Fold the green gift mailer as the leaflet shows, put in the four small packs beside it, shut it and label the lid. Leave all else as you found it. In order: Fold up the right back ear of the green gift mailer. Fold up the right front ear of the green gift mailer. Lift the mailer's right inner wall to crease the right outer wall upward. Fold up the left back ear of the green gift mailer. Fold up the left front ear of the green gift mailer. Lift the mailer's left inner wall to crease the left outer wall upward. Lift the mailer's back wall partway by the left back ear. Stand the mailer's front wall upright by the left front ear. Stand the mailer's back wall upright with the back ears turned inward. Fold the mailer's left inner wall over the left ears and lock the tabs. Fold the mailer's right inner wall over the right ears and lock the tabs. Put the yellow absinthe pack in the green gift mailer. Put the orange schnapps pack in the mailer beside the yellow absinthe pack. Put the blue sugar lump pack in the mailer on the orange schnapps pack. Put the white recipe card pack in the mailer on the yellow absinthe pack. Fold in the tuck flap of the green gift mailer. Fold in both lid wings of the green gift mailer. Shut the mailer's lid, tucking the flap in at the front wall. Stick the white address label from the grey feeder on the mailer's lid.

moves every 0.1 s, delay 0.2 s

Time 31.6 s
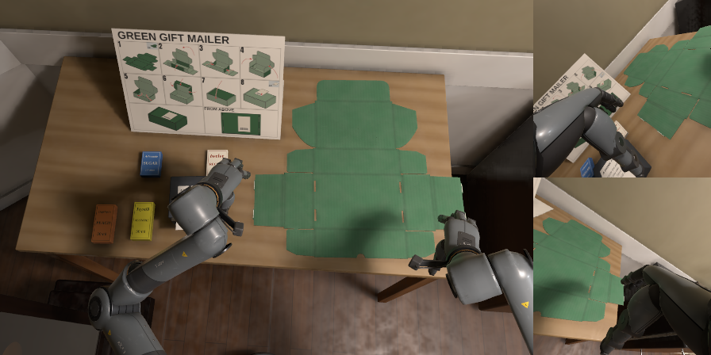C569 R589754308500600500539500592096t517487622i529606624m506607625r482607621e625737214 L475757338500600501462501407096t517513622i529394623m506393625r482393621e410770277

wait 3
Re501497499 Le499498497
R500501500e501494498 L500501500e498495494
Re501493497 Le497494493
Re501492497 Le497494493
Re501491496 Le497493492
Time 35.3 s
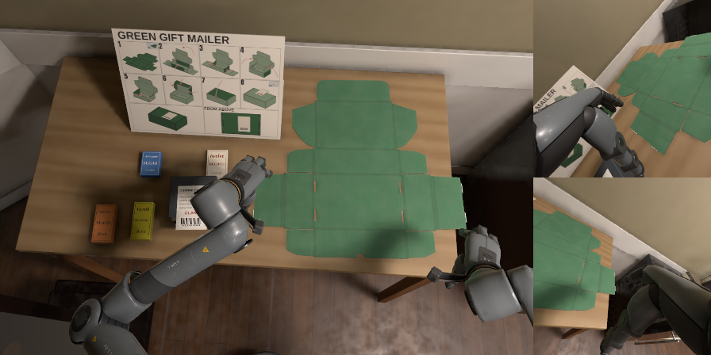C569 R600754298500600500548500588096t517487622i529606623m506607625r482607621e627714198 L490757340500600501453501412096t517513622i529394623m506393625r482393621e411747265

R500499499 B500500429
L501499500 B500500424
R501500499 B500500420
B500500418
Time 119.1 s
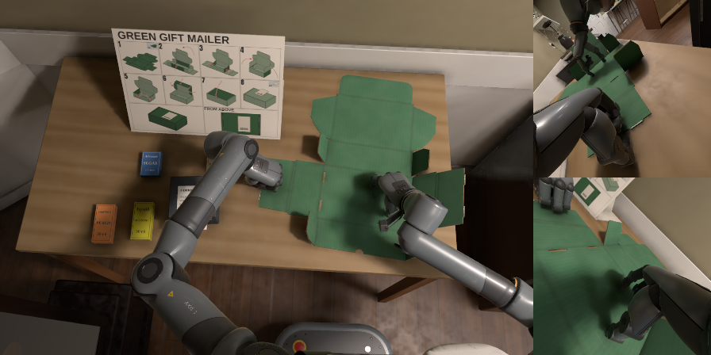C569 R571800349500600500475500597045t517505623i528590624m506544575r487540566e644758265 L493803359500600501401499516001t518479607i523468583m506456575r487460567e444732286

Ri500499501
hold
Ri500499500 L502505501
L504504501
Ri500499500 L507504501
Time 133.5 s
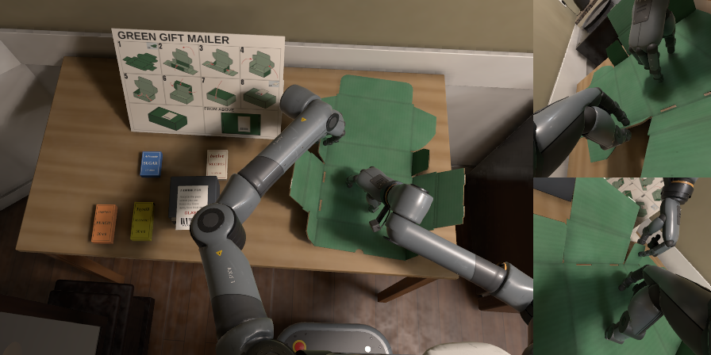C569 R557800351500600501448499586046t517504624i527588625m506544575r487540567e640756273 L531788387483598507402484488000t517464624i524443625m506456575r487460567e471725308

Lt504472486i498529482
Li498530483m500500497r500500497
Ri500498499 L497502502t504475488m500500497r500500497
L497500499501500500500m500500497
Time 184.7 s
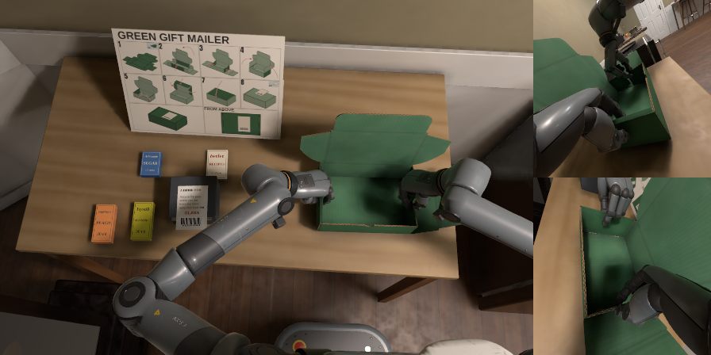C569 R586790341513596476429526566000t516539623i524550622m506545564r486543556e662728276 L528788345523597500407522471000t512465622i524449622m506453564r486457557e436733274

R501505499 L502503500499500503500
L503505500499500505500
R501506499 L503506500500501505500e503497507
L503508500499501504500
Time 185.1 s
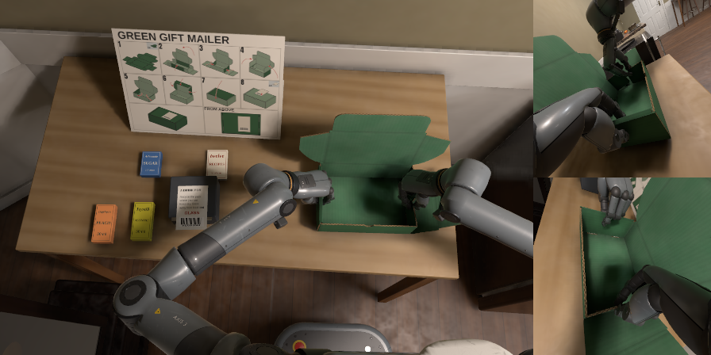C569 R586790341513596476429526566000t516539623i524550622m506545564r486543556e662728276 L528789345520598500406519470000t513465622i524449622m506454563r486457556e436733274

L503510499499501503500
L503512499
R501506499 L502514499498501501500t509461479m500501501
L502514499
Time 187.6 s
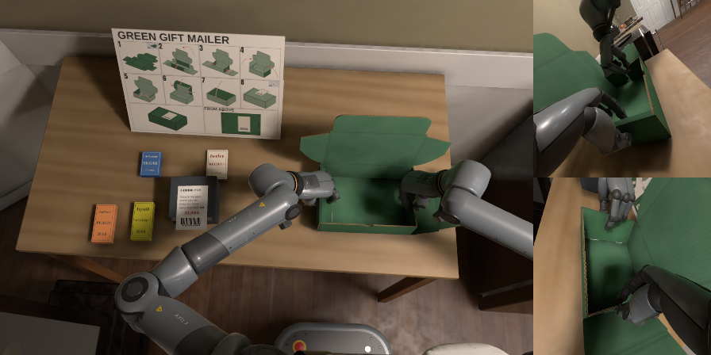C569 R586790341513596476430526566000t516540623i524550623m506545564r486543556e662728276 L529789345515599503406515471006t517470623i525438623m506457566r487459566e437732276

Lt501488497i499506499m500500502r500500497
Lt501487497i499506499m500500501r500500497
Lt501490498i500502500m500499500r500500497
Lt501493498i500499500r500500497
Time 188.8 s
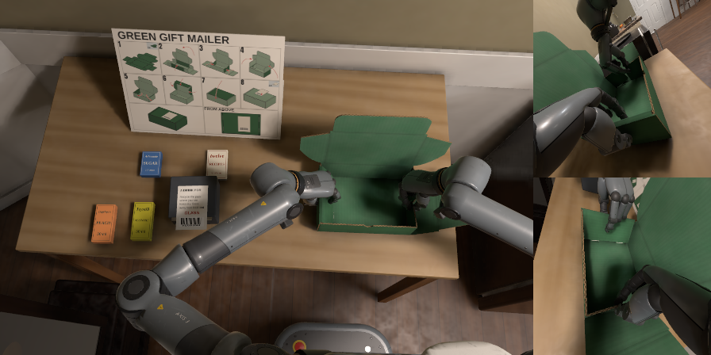C569 R586790341513595472430529565000t516540623i524551623m506545564r486543556e661727277 L529789345515599502405515471011t516472624i525434624m506456563r487459561e437732277

Lt502493498i500504499m500500505r500500499
Lt502491498i500506499m500499503r500500497
Lm500499501
Lm500500501r500500497
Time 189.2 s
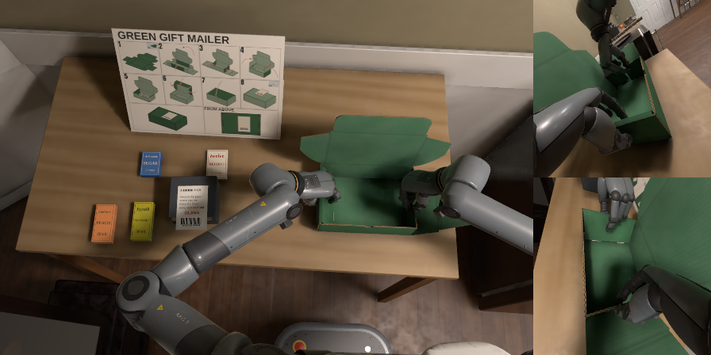C569 R586789340513595471430530565000t516540623i524551623m506545564r486543556e661727277 L529789345515599502405515471010t516472623i525434624m506456564r487459562e437732277

Lt502493499m500500501r500499498
Lt501495499i500499500m500501502
L498510499t502485496i499508497m500501504r500499500
L497505499t504471490i498521491r500500501
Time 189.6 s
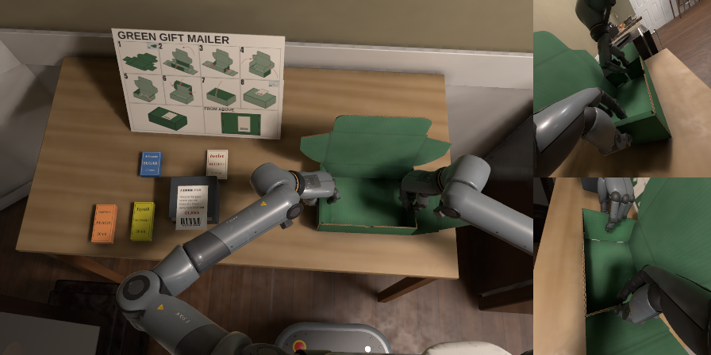C569 R586789340513595471430530565000t516540623i524551623m506545564r486543556e661727277 L529789345514599502405514471009t516472623i525437624m506454563r487459559e437733277

L497501499497501500500t505467487i498525488
L498499499498501498500t506466485i499520490m500501502r500500499
L499497500499500497500t507466484i499515493
L499496500499499496500t507465483i499516492m500502500
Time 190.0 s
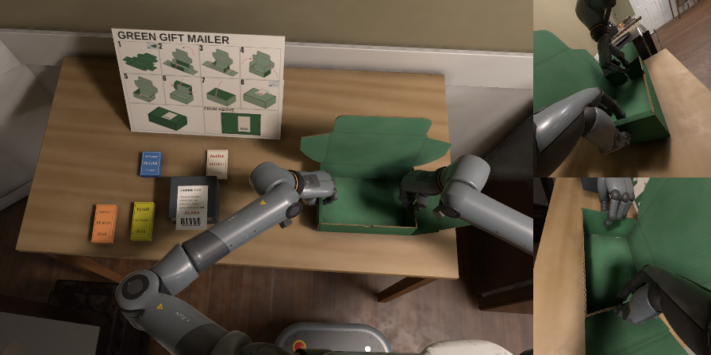C569 R586790340513595470430530564000t516540623i524550623m506545564r486543556e661727277 L528789345514599500405513472000t515467623i524448620m506454565r487458559e437732277

L500497500499499495500t507464483i498519491
L500499500499500494500t508464482i498522488m500501499
L500499501499500495500t509463481i498524486r500499499
L500500500500500496500t509462480i498526484
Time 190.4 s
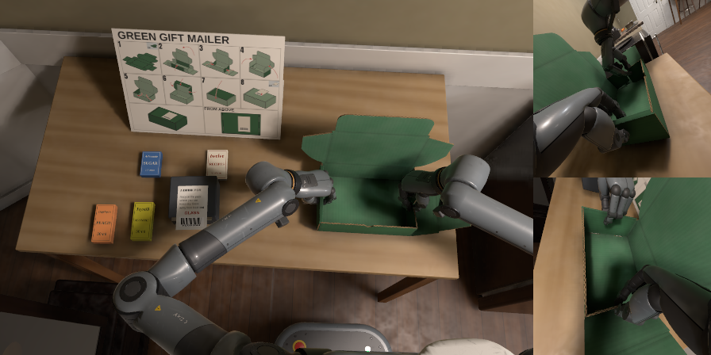C569 R586790340513595470430530564000t516540623i524550623m506545564r486543556e661727277 L528788345519598500406518471000t514464622i524447621m506454566r487458558e436732276

Li498527484m500501499
Lt510461479i498528483m500501498
hold
Lt510461478i497529481
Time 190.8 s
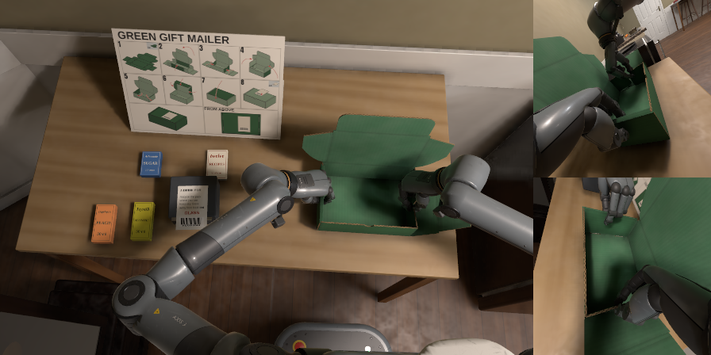C569 R586790340513595470430530564000t516540623i524550623m506545564r486543556e661727277 L528788345524597500407523471000t513463622i524446622m506454565r486457557e436733274

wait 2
R501503499 L501500501500502500500
R501501499 L502500502500503501500
L502501502500503502500
R501500499 L501503500500501503500
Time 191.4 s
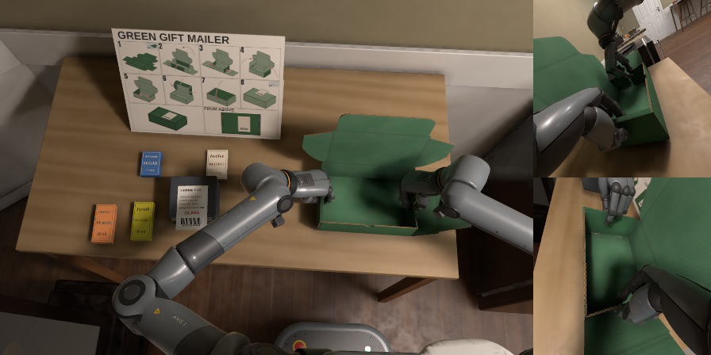C569 R586790340513594470430530564000t516540623i524550623m506545564r486543556e661727277 L528788345523597499407522472000t513463622i524446622m506455564r486457557e436733275

L501505500500501504500
L502506500500501506500
L501508499500500505500
L500510499500500504500
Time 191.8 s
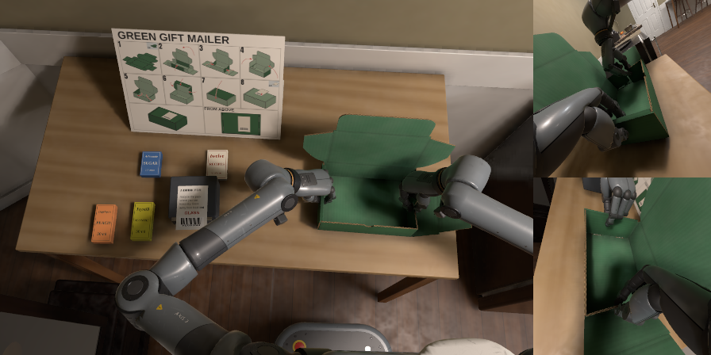C569 R587790340513594470430530564000t516540623i524550623m506545564r486543556e661727276 L528789346518598499405518474000t513462622i524446622m506455563r486457557e437733276

L500513499
L500515499
hold
L499515499
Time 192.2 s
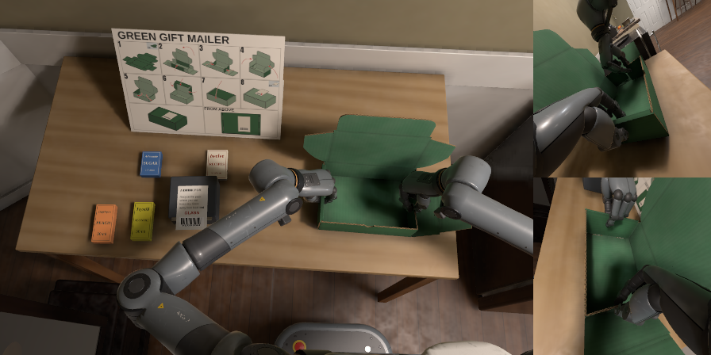C569 R587790340513595470430530564000t516540623i524551623m506545564r486543556e661727277 L529789346515599500405514473000t513463622i524446622m506455562r486457557e438732278

hold
hold
L500515499499501505500
L501516499499501509500
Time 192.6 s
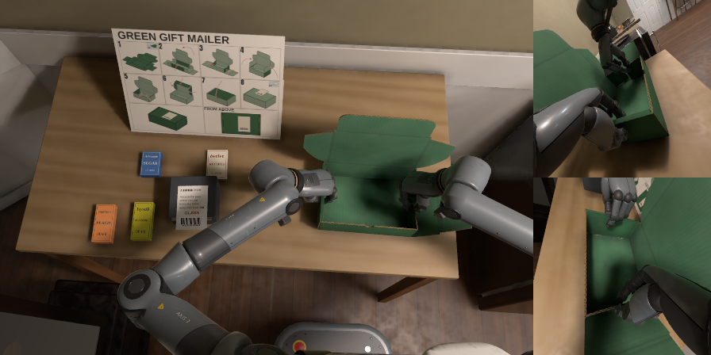C569 R587789339513595470430530564000t516540623i524551623m506545564r486543556e661727277 L529789346515599501405514473000t513463622i524446622m506455562r486457557e438732278

L501517499499501511500
L501517499499501511500
L500517499499500508500
hold
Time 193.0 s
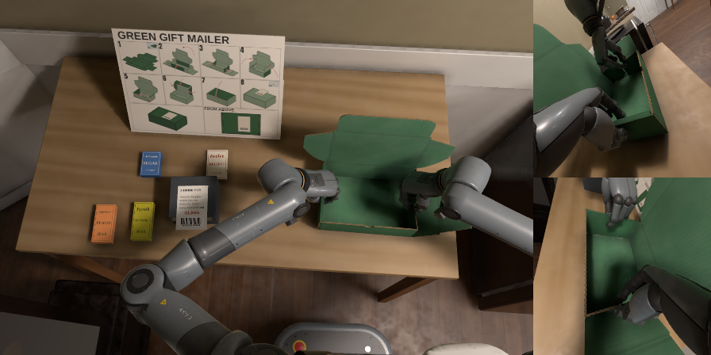C569 R587789339513595470430530564000t516540623i524551623m506545564r486543556e661727277 L529789346503600502404504474000t513463622i524447622m506455562r486457557e439732280

hold
Lt509463480i498527483r500500499
Lt509465483i498524486
Lt508467484i498523487
Lt508468485i498521488
Lt508469486i498520489
Lt508470487i498519490
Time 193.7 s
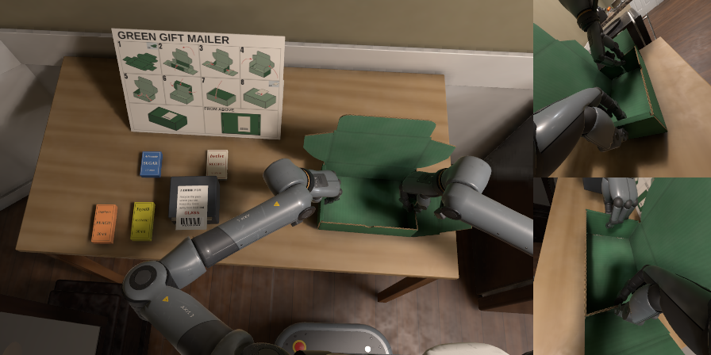C569 R587789339513595470430530564000t516540623i524551623m506545564r486543556e661727277 L529789346499600503404499473000t513464622i524448621m506455562r486457556e440732282

hold
Lt508471487
Lt507473489i498516492
Lt507477491i499513494
Lt506480493i499510496
Lt506482494i499508497
Lt506483495i500507498
Lt506484495i500506498
Lt505485495
Li499505498
Lt505485496
Lt505486496
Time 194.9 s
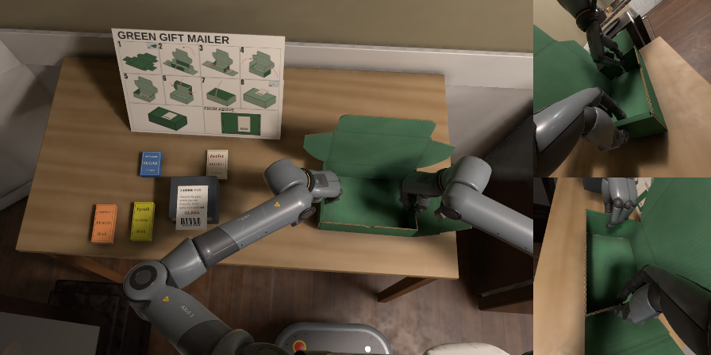C569 R587789339513595470430530564000t516540623i524551623m506545564r486543556e661727277 L529790346499600503404499474000t513465623i524447622m506455562r486457556e440732282

L498515499t504489497i500503499m500500501
L498513499t501496499i500501500
R500502501 L498510499t500501500i500499500
L498508499t500501500i500499500m500500501
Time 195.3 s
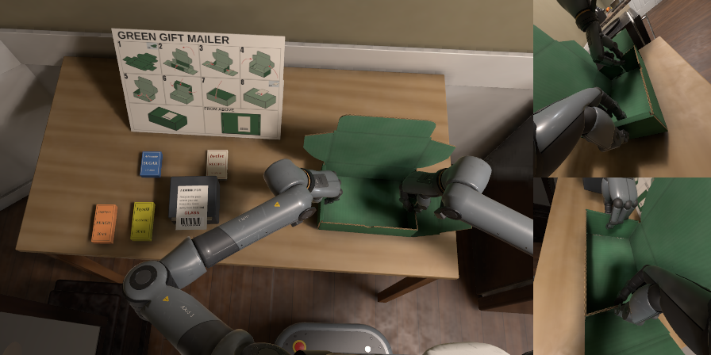C569 R587789339513595470430530564000t516540623i524551623m506545564r486543556e661727277 L529790346499600504403500474000t513465623i524447622m506455562r486457556e440732282

R500501500 L498505499497500500500t500501500i500498500
R500501499 L497502499t500502500i500497500
L497500499t501507500i500493501m500500502r500501502
L498498500t503513500i501486502m500501505r500501504
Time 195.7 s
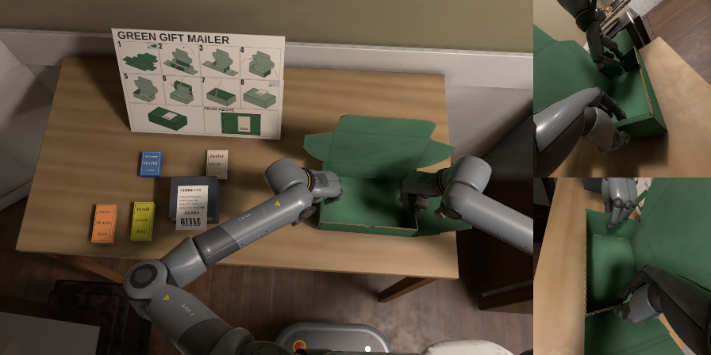C569 R587789339513594470430530564000t516540623i524551623m506545564r486543556e661727276 L529790346499600502403499474001t512467623i524445622m506455562r486457556e440732282

L499494500t504516500i502480502m500501510r500503507
L499479500t503517500i502479501r500502509
L500466500500499500500i502482500m500500507r500501506
L506464501500492500500m500500504
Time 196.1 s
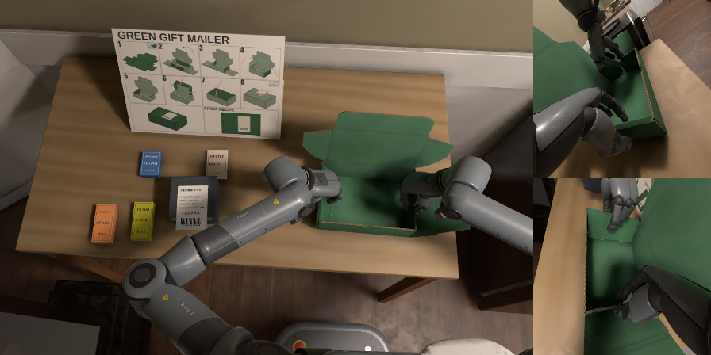C569 R587789339513594470430530564000t516540623i524551623m506545564r486543556e662727276 L529788345499600501403499474019t515479623i526431624m506456567r487459560e439731282

L512471501500485500500i500498500r500500501
L516484500500480500500i500503500r500500501
L518494500500477499500
L518500500501475499500
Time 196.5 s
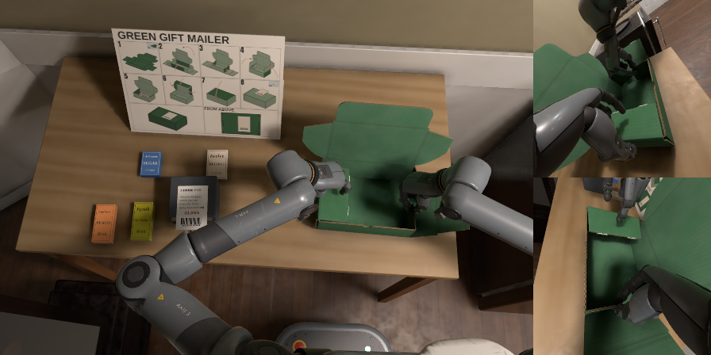C569 R587789339513594470430530564000t516540623i524551623m506545564r486543556e662727276 L531774346499600501407499463038t516490623i527414624m506456574r487460566e438727283

L518501500501475499500
L519501500501476499500
L519501500501476499500
L519501500501476499500e523520508
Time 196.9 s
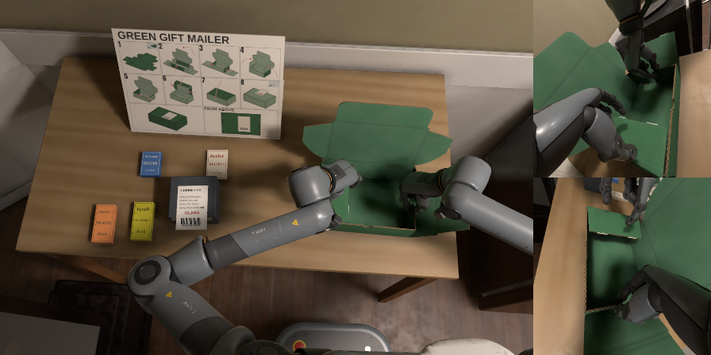C569 R587789339513594470430530564000t516540623i524551623m506545564r486543556e662727276 L539773346500600501426500433037t516490623i527417624m506456575r487460567e443734284

L518501500501477499500e523517509
L511500500501485499500
L504500500
hold
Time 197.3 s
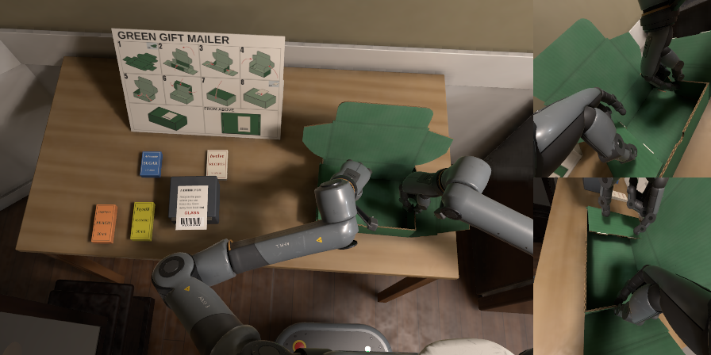C569 R587790339513594470430530564000t516540623i524551623m506545564r486543556e662727276 L547773346501600502454502411037t516490623i527417624m506456575r487460567e452742287

hold
hold
R500501499503501500500 L493499500502509496500t501498500i500503500
R500501498506502500500 L486498500503519492500t500493500i499506500
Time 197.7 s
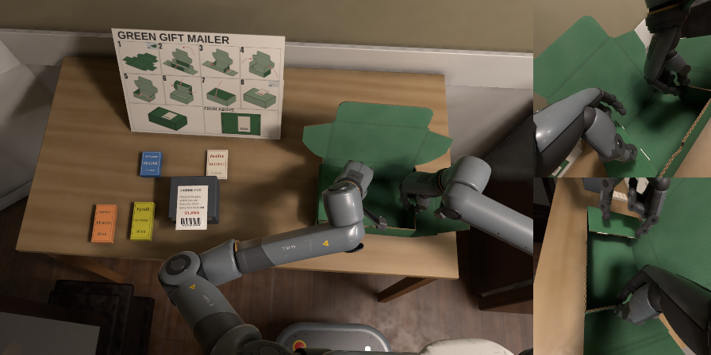C569 R587790339513594470430530564000t517540623i524551623m506545564r486543556e662727276 L548773346502600503458503409037t516490623i527417624m506456575r487460567e454743287

R499500498507502500500 L482497499504523490500t500489500
R499500498506502499500 L482496500504523490500t500491500i500505500
R500501498507503499500 L483497501504522490500t500498500i499504500
R501501499507503500500 L484498501504522489500t500499500i499504500
